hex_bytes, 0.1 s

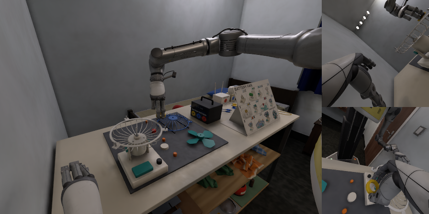R -5 298 621, 0 100 0, 0 0 -100, 38, tips 14 23 134, 26 78 135, 7 77 135, -11 46 60. L -215 350 263, -60 59 54, 24 78 -58, 104, tips 9 10 133, 25 -112 135, 7 -113 135, -11 -113 131. Base. Camera 507, 0 39 92, 100 1 0

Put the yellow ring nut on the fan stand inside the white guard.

7098A67D080780666DC638008008008008008008008008008008008007FC802801800800800000800800800800800800800800800800800800800800800
